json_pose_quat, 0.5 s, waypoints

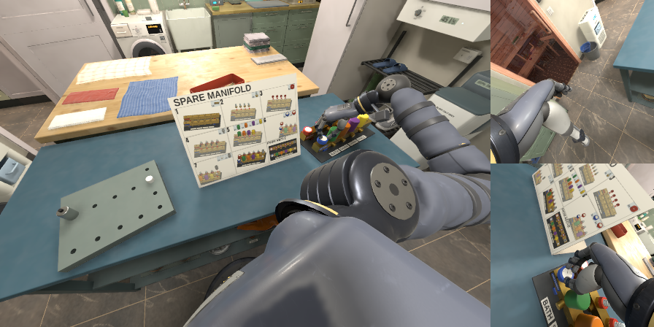R 213 -600 95, 0 0 -100, 92 40 0, 15, tips 15 32 124, 24 61 125, 6 61 125, -10 40 66, -21 39 60. L 297 558 239, 0 0 -100, -88 -48 0, 96, tips 15 12 123, 21 -106 124, 4 -106 125, -13 -107 122, -28 -104 102. Base. Head -45 52. Camera 103 -53 525, 43 -43 -79, -71 -70 0
{"right": {"position": [0.213, -0.600, 0.095], "rotation": [0.001, 0.547, 0.837, 0.000], "gripper": 0.015, "thumb": [0.015, 0.032, 0.124], "index": [0.024, 0.061, 0.125], "middle": [0.006, 0.061, 0.125], "ring": [-0.010, 0.040, 0.066], "little": [-0.021, 0.039, 0.060]}, "left": {"position": [0.297, 0.558, 0.239], "rotation": [0.002, -0.861, 0.508, 0.000], "gripper": 0.096, "thumb": [0.015, 0.012, 0.123], "index": [0.021, -0.106, 0.124], "middle": [0.004, -0.106, 0.125], "ring": [-0.013, -0.107, 0.122], "little": [-0.028, -0.104, 0.102]}, "base": [0.000, 0.000, 0.000], "head": [-0.791, 0.916]}

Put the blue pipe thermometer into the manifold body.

{"right": {"position": [0.212, -0.601, 0.085], "gripper": 0.000, "thumb": [0.016, 0.040, 0.122], "index": [0.023, 0.057, 0.125], "middle": [0.006, 0.057, 0.124], "ring": [-0.010, 0.040, 0.064], "little": [-0.021, 0.039, 0.057]}}
